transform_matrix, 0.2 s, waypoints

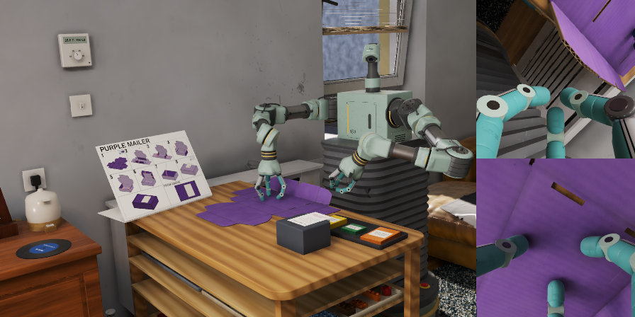R 568 -52 760, 1 0 -100, -100 0 -1, 55, tips 0 -38 145, 31 18 144, -28 17 144. L 406 144 804, 8 -67 -74, 92 -23 31, 12, tips 0 14 146, 13 -7 146, -12 -7 145. Base. Camera 1780 1462 1312, -56 -80 -20, -81 58 -6
right matrix: -0.005 -1.000 0.014 0.568 -1.000 0.005 0.000 -0.052 0.000 -0.014 -1.000 0.760; gripper: 0.055; thumb: 0.000 -0.038 0.145; index: 0.031 0.018 0.144; middle: -0.028 0.017 0.144
left matrix: 0.380 0.921 0.080 0.406 0.702 -0.232 -0.673 0.144 -0.602 0.312 -0.735 0.804; gripper: 0.012; thumb: 0.000 0.014 0.146; index: 0.013 -0.007 0.146; middle: -0.012 -0.007 0.145
base: 0.000 0.000 0.000

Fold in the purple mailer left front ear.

right matrix: -0.004 -1.000 0.005 0.566 -1.000 0.004 0.001 -0.053 -0.001 -0.005 -1.000 0.744; gripper: 0.069; thumb: 0.000 -0.042 0.147; index: 0.037 0.021 0.147; middle: -0.036 0.021 0.147
left matrix: 0.499 0.867 0.003 0.418 0.646 -0.370 -0.667 0.164 -0.577 0.335 -0.745 0.778; gripper: 0.015; thumb: 0.000 0.015 0.146; index: 0.014 -0.008 0.146; middle: -0.013 -0.008 0.147
